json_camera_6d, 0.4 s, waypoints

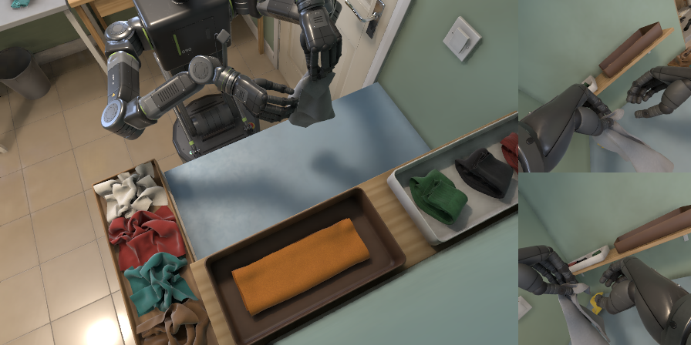R 79 -186 786, 95 0 30, 20 76 -62, 24, tips 15 27 124, 21 66 125, 4 67 125, -12 67 121, -28 69 109. L 131 -234 764, 12 67 73, -27 -69 68, 2, tips 16 -36 125, 20 -54 127, 3 -51 126, -13 -47 122, -28 -49 109. Base. Camera 1043, -3 -40 -92
{"right": {"position": [0.079, -0.186, 0.786], "rotation": [0.230, -0.647, -0.727, 0.198, 0.763, -0.616], "gripper": 0.024, "thumb": [0.015, 0.027, 0.124], "index": [0.021, 0.066, 0.125], "middle": [0.004, 0.067, 0.125], "ring": [-0.012, 0.067, 0.121], "little": [-0.028, 0.069, 0.109]}, "left": {"position": [0.131, -0.234, 0.764], "rotation": [-0.956, 0.276, -0.095, -0.266, -0.687, 0.677], "gripper": 0.002, "thumb": [0.016, -0.036, 0.125], "index": [0.020, -0.054, 0.127], "middle": [0.003, -0.051, 0.126], "ring": [-0.013, -0.047, 0.122], "little": [-0.028, -0.049, 0.109]}, "base": [0.000, 0.000, 0.000]}

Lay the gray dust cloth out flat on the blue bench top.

{"right": {"position": [0.140, -0.192, 0.793], "rotation": [0.230, -0.646, -0.728, 0.196, 0.763, -0.616], "gripper": 0.024, "thumb": [0.015, 0.027, 0.124], "index": [0.021, 0.066, 0.125], "middle": [0.004, 0.067, 0.125], "ring": [-0.012, 0.067, 0.121], "little": [-0.027, 0.070, 0.109]}, "left": {"position": [0.131, -0.235, 0.764], "rotation": [-0.956, 0.276, -0.094, -0.265, -0.687, 0.677], "gripper": 0.000, "thumb": [0.019, -0.069, 0.110], "index": [0.019, -0.033, 0.117], "middle": [0.005, -0.043, 0.121], "ring": [-0.012, -0.047, 0.122], "little": [-0.028, -0.050, 0.109]}, "base": [0.000, 0.000, 0.000]}
